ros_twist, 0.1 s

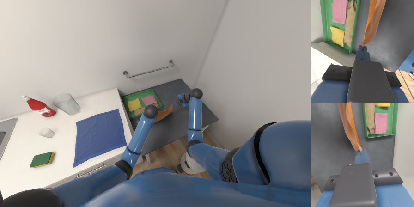R 575 -253 971, 37 39 -84, 83 27 49, 2. L 507 -48 972, 45 -1 -89, -86 -27 -43, 2. Base. Head -10 52. Camera 104 -13 1630, 60 -11 -79, -17 -98 0

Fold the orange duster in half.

right_twist: {linear: {x: -0.047, y: -0.019, z: -0.036}, angular: {x: -0.04, y: 0.01, z: -0.01}}
right_gripper: {position: 0.003}
left_twist: {linear: {x: -0.050, y: -0.014, z: -0.039}, angular: {x: 0.01, y: 0.02, z: 0.04}}
left_gripper: {position: 0.003}
cmd_vel: {linear: {x: 0.000, y: 0.000}, angular: {z: 0.00}}
head: {pan: 0.00, tilt: 0.00}
